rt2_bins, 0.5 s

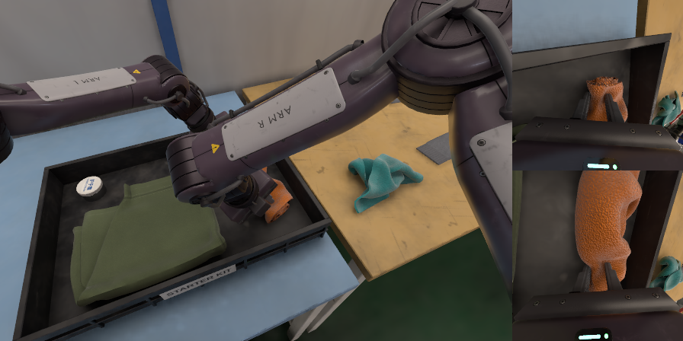R 459 -17 29, 34 -35 -87, 55 -68 48, 26. L 625 64 29, 8 -48 -87, 13 -86 48, 28. Base. Head 0 49. Camera 133 2 525, 66 0 -75, 0 -100 0

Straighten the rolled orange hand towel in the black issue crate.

0 128 128 128 127 128 129 207 128 127 128 126 129 128 205 128 128 128 128 128
